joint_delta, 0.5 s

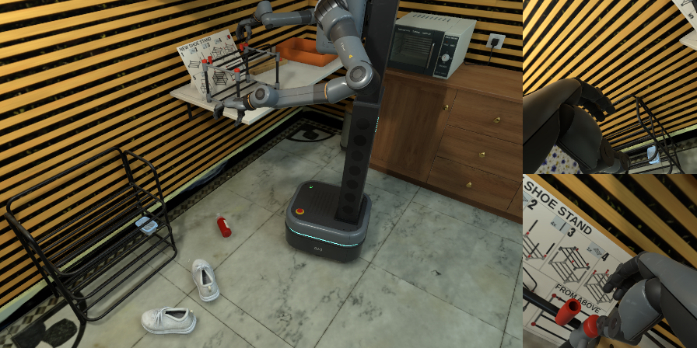R joints 25 57 -36 106 16 -66 67, 642 -300 1054, 21 -5 -98, 93 -29 21, 34, tips 15 25 122, 26 75 125, 6 75 125, -15 75 121. L joints -47 47 3 123 6 -12 38, 393 419 956, 41 -1 -91, -91 0 -41, 60, tips 17 -9 124, 27 -85 125, 6 -85 125, -16 -85 121. Torso joints 785. Base. Camera -221 1557 1642, 31 -74 -60, -93 -37 -2

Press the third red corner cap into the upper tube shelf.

R499488487473490516502514t503485503i500502500m500502500r500502500 L510504496500501489502501t500500500i500500500m500500500r500500500 T498 B500500500
